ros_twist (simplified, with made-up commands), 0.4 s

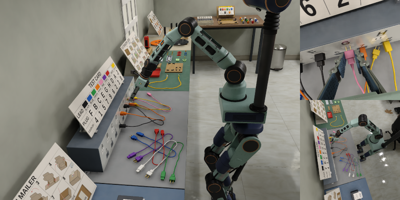R 671 -154 121, 52 0 -85, 0 -100 0, 26. Base. Camera 260 1380 968, 16 -86 -48, -99 -15 -7

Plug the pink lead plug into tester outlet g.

twist: {linear: {x: 0.022, y: 0.000, z: -0.001}, angular: {x: -0.01, y: 0.00, z: -0.01}}
gripper: {position: 0.000}
cmd_vel: {linear: {x: -0.001, y: 0.000}, angular: {z: 0.000}}
